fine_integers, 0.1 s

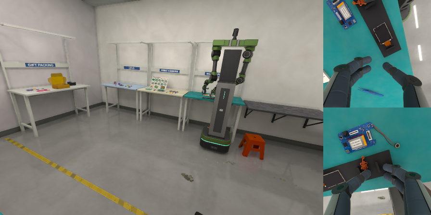R 207 159 821, 0 0 -100, -10 -99 0, 27, tips 0 -23 146, 12 22 147, -12 22 147. L 247 328 865, 0 0 -100, -89 46 0, 25, tips 0 21 145, 12 -21 147, -12 -21 147. Base. Camera -2362 141 1369, 89 34 -31, 38 -92 5
20695,15892,82079,31363,-1631,-72,2734,0,-2284,14557,1151,2160,14675,-1152,2160,14675,24721,32831,86541,16311,-26800,-26,2482,0,2131,14549,1152,-2062,14660,-1151,-2062,14659,0,0,0

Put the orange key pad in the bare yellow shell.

21259,15747,82139,31361,-1635,-57,2744,0,-2292,14553,1151,2170,14669,-1151,2170,14669,24741,32854,86526,16312,-26799,-27,2481,0,2123,14553,1151,-2153,14690,-1152,-2153,14689,-3,4,1
